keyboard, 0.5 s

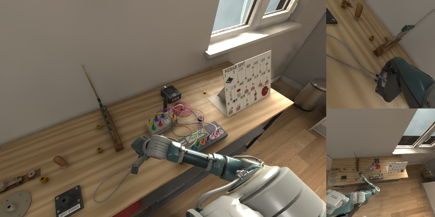R -102 674 294, 2 100 1, -77 1 64, 1, tips 17 35 106, 18 57 108, 7 45 62, -10 43 56, -22 41 51. Base. Camera 740, 0 76 66, 100 0 0

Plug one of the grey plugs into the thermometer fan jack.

> a3 r36 k3 q9 j2 x1
